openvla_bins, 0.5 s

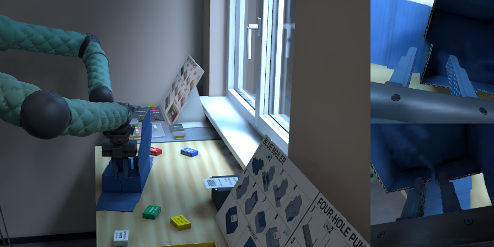R -216 173 1905, 1 95 30, 100 2 -9, 21. L -224 96 2095, 38 89 24, -10 29 -95, 44. Base. Camera 798, 0 -95 -30

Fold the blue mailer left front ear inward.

128 128 128 128 128 128 51 146 161 146 127 133 103 102 128 128 128
